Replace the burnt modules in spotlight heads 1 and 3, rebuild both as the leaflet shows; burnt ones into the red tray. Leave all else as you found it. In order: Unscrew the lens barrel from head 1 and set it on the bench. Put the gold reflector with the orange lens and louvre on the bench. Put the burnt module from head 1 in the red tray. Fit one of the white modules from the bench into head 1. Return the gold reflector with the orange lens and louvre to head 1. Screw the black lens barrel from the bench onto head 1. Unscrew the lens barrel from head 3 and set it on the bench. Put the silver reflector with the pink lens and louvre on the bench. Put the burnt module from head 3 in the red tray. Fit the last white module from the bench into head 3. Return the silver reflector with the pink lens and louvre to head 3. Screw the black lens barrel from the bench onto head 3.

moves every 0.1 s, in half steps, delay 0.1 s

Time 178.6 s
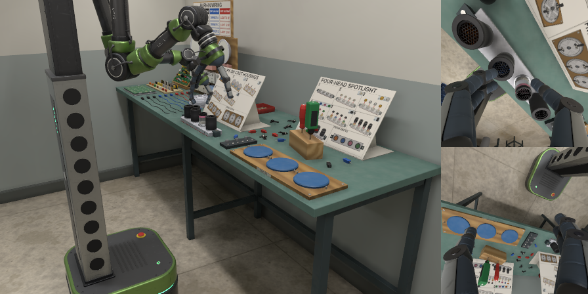C520 R491566564497599514417490555126t500425646i512574647m488574647e410550600 L470615737498600500598502479055t500536645i512464647m488465646e377548700

L464520649500462500500
L464520647502462500500
L463520645502464501500
L466518632502466501500
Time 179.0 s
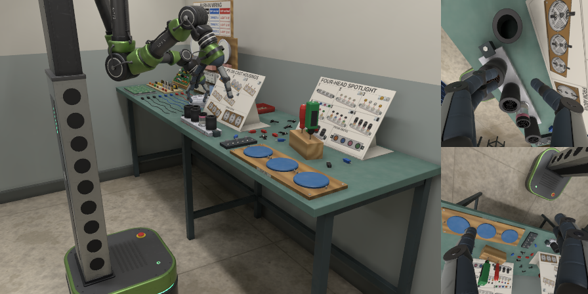C520 R491565564497599514417490555126t500425646i512574647m488574647e410550600 L465618760498600499600502500055t500536645i512464647m488465646e381547707

L471514608502472501500
L480510577502480500500
L488504542
hold
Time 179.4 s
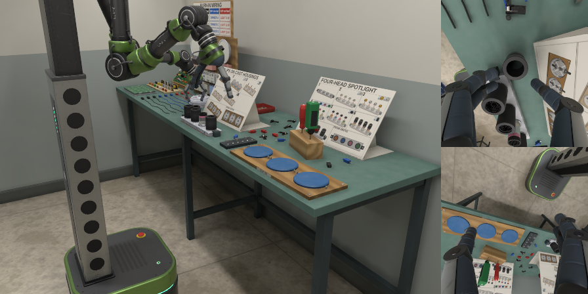C520 R491565564497599514417490555126t500425646i512574647m488574647e410550600 L461621777498600499599502515055t500536645i512464647m488465646e385545715

L497498505
hold
hold
hold
hold
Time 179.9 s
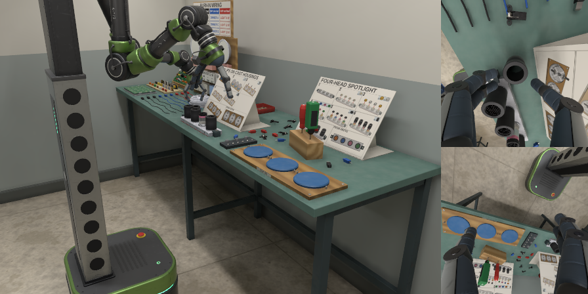C520 R491565564497599514417490555126t500425646i512574647m488574647e410550600 L460621779498600499599502516055t500536645i512464647m488465646e385544716

hold
hold
L499498496
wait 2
L500498498
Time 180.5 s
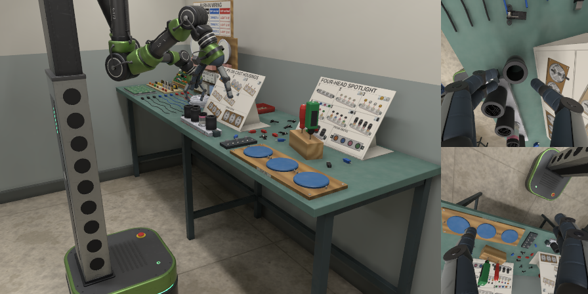C520 R491565564497599514417490555126t500425646i512574647m488574647e410550600 L460621779498600499599502516055t500536645i512464647m488465646e385544716

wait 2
L500514498t500506500i500495500m500494500
L501530498
L501548496
L501554496m500498500
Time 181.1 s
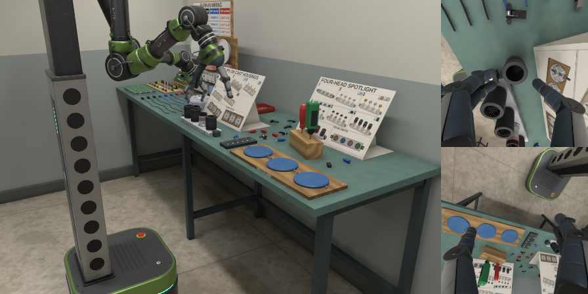C520 R491565564497599514417490555126t500425646i512574647m488574647e410550600 L460622778498600499599502516060t500539645i512462647m488462646e385544716

L499550496
L500540498
L498524499
hold
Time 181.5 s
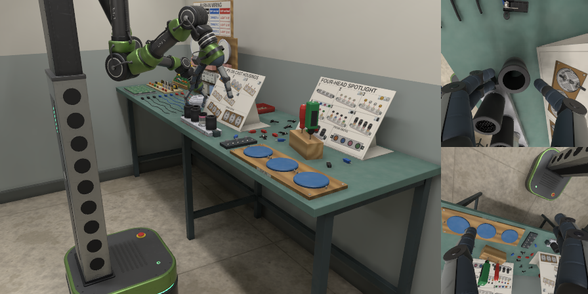C520 R491565564497599514417490555126t500425646i512574647m488574647e410550600 L461630778498600499599502516065t500542645i512460647m488459646e388543718

hold
hold
Lt500495500i500504500m500504500
Lt500488500i500512500m500512500
Lt500488500i500512500m500512500
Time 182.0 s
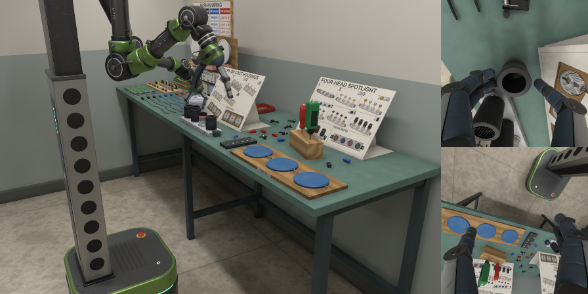C520 R491565564497599514417490555126t500425646i512574647m488574647e410550600 L461633778498600499599502516065t500542645i512460647m488459646e388543719

Lt500499500i500501500m500501500
Lt500495499i500503499m500502499
Lt500489498i500508498m500507499
L498496500500502500500t500485497i500512498m500511498
L498476500
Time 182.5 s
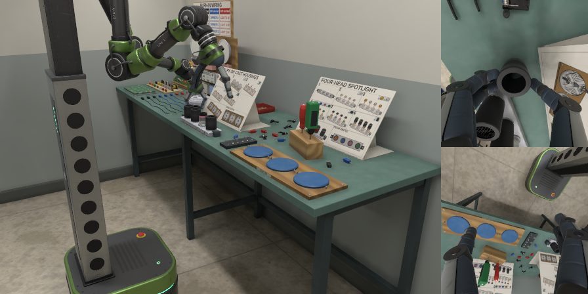C520 R491565564497599514417490555126t500425646i512574647m488574647e410550600 L461633778498600499599502516048t500533645i512467646m488468646e388543719

L498450500t500485497i500514498m500512498
L500416498500502500500
L500392492500502500500i500514497
L506386472500504502500
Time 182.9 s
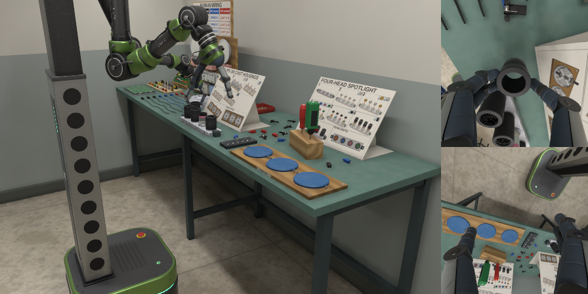C520 R491565564497599514417490555126t500425646i512574647m488574647e410550600 L461625778498600500599502515047t500532645i512467647m488468646e386544717

L511398442500506502500
L520426411499506502500
L526456387498506500500
L529476372498506500500
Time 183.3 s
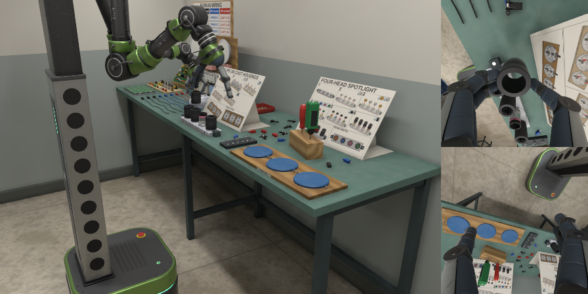C520 R491565564497599514417490555126t500425646i512574647m488574647e410550600 L463609769497600500599503512047t500532645i512468647m488468646e382546711

L530486367500506500500
L529488365500506500500
L530490367500506500500
L530490367498506500500
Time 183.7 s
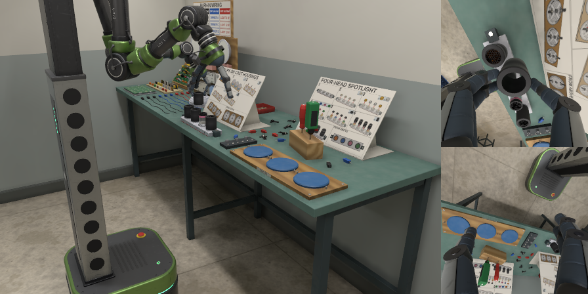C520 R491566564497599514417490555126t500425646i512574647m488574647e410550600 L468607748497600500600503509047t500532645i512468647m488468646e378548703

L530490367498506500500
L529494372499506502500
L527502380
L520516413
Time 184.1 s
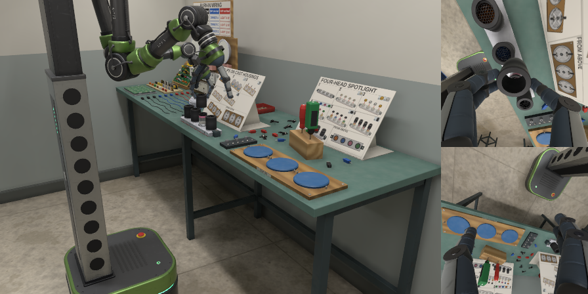C520 R491566564497599514417490555126t500425646i512574647m488574647e410550600 L472606729496600500600504506047t500532645i512468647m488468646e376549698

L510528446
L503526477
L500514492500502498500
hold
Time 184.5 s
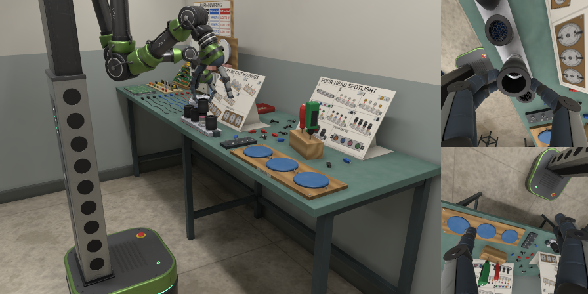C520 R491566564497599514417490555126t500425646i512574647m488574647e410550600 L475610718496600500600504505047t500532645i512468647m488468646e376549696

L498500500
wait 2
L496500501
L494504499500500498500
L494508499
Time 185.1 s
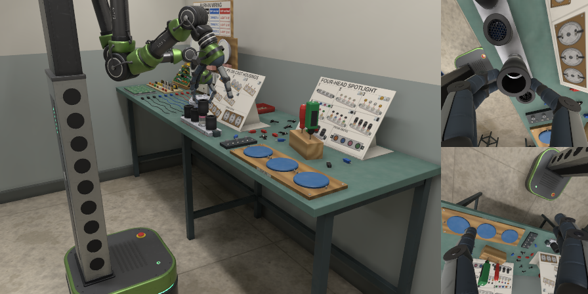C520 R491566564497599514417490555126t500425646i512574647m488574647e410550600 L475610718496600500600504504047t500532645i512468647m488468646e376549696

L494512499
L496512499
L496514499
L498514499
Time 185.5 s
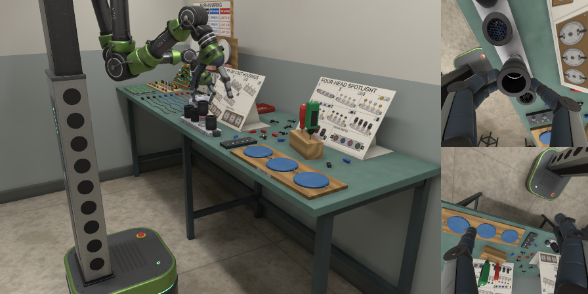C520 R491566564497599514417490555126t500425646i512574647m488574647e410550600 L475612718497600500600503504047t500532645i512468647m488468646e375549696

L498514499
L498514500
L498514500
L498514500
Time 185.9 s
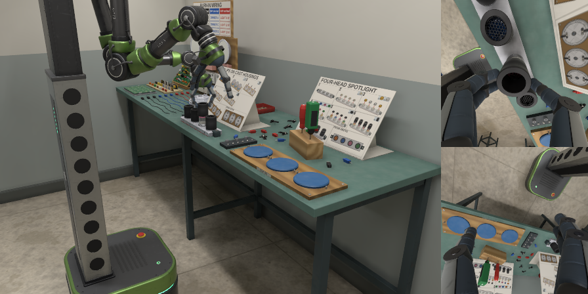C520 R491566564497599514417490555126t500425646i512574647m488574647e410550600 L475614717497600500600503504047t500532645i512468647m488468646e375549696

L498514500
L498512500
L498512500
L498514499
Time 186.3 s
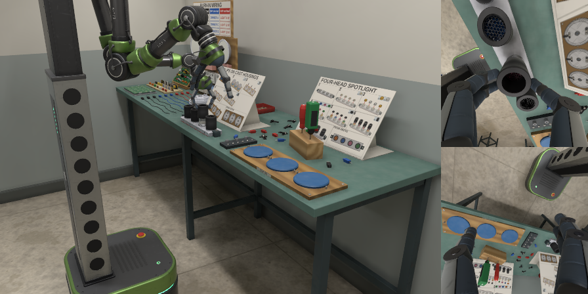C520 R491566564497599514417490555126t500425646i512574647m488574647e410550600 L475617717497600500600503504047t500532645i512468647m488468646e376549696

L498514499
L498514499
L498512500
L498514500
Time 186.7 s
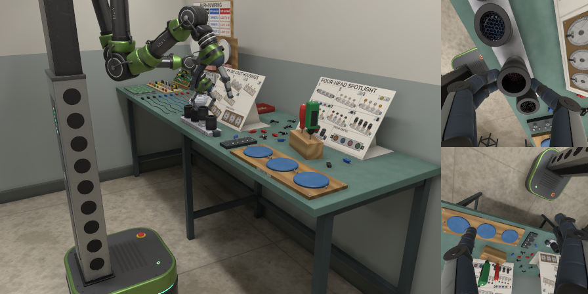C520 R491566564497599514417490555126t500425646i512574647m488574647e410550600 L475620717497600500600503504047t500532645i512468647m488468646e376549696

L498514500
L498514500
L498514500
L498514500
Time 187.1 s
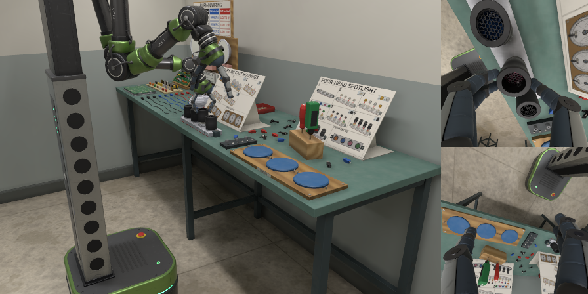C520 R491566564497599514417490555126t500425646i512574647m488574647e410550600 L475622717497600500600503504047t500532645i512468647m488468646e376549697

L498512500
L498512500
L498514500
L498512500
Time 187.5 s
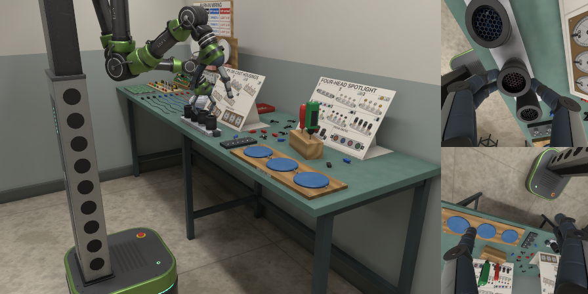C520 R491566564497599514417490555126t500425646i512574647m488574647e410550600 L475624717497600500600503504047t500532645i512468647m488468646e377549697

hold
L496498501
hold
hold
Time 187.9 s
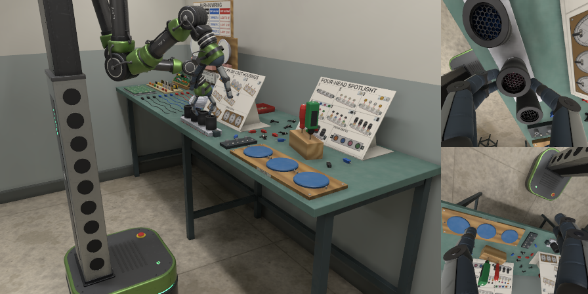C520 R491566564497599514417490555126t500425646i512574647m488574647e410550600 L475625717497600500600503504047t500532645i512467647m488468646e377549697

hold
hold
hold
L496500501500508500500
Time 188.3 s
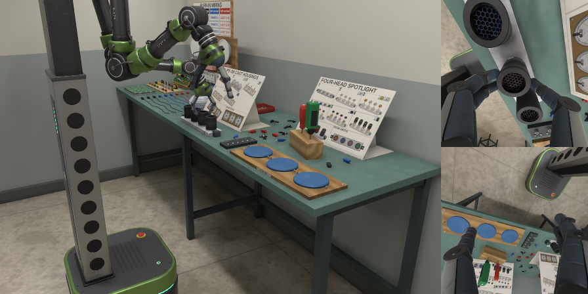C520 R491566564497599514417490555126t500425646i512574647m488574647e410550600 L475625717497600500600503504047t500532645i512467647m488468646e377549697

L496500501500518500500
L496502501500536500500
L496500501500556500500
L496500501500580500500
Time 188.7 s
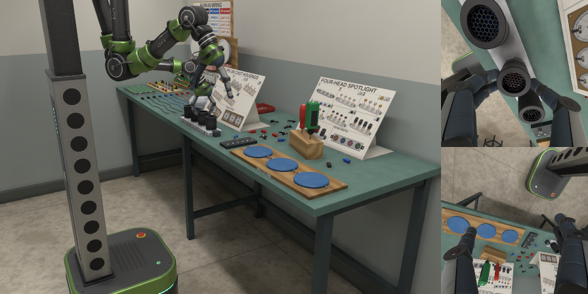C520 R491566564497599514417490555126t500425646i512574647m488574647e410550600 L475625717497600500600503496047t500532645i512468647m488468646e377549697

L496500501500600500500
L496502501500612498500
L496500501500616498500
L497500503498618499500
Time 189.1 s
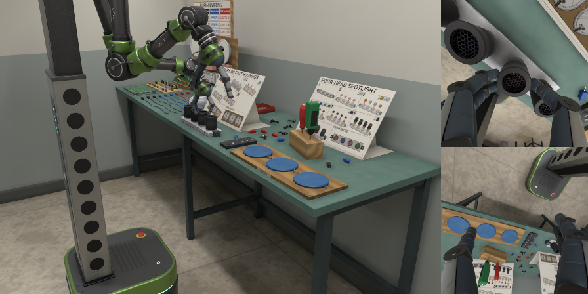C520 R491566564497599514417490555126t500425646i512574647m488574647e410550600 L475625717497600502587503450047t500533645i512468647m488469646e381548699

L497500503498618500500
L497500503498618500500
L497500503500612500500
L497500503498582500500
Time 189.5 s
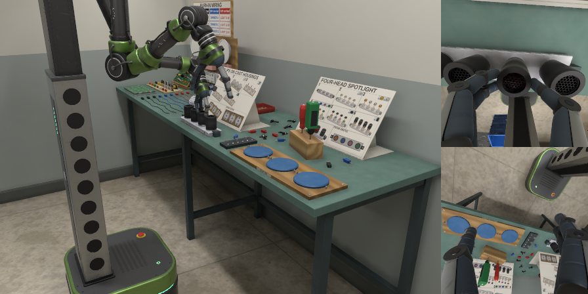C520 R491566564497599514417490555126t500425646i512574647m488574647e410550600 L474625717499600503547503412047t500533645i512468646m488469646e390545703

hold
L498500500
hold
hold
